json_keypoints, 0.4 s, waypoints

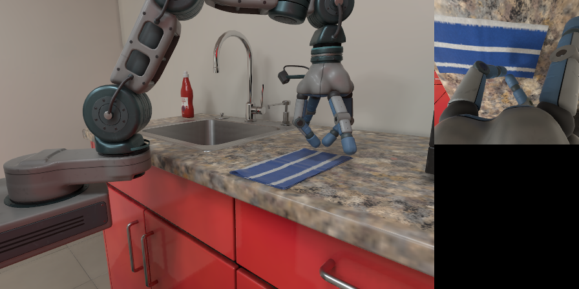R 505 -385 960, 0 0 -100, 75 -66 0, 3, tips 0 -13 155, 122 0 140, 0 9 153, -122 0 140. Camera -50 -664 1096, 65 72 -23, 74 -68 -3
{"arm": {"points": [504.7, -384.7, 1080.2, 496.5, -377.4, 960.2, 513.6, -392.7, 960.3], "thumb": [0.0, -12.6, 155.1], "index": [122.3, 0.0, 139.8], "middle": [0.0, 9.3, 153.4], "ring": [-121.5, 0.0, 139.8]}}

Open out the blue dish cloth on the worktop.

{"arm": {"points": [483.4, -396.3, 1080.8, 474.6, -392.0, 960.8, 492.7, -400.4, 960.8], "thumb": [0.0, -5.3, 151.7], "index": [117.3, 0.0, 144.7], "middle": [0.0, -0.4, 148.5], "ring": [-115.1, 0.0, 144.5]}}
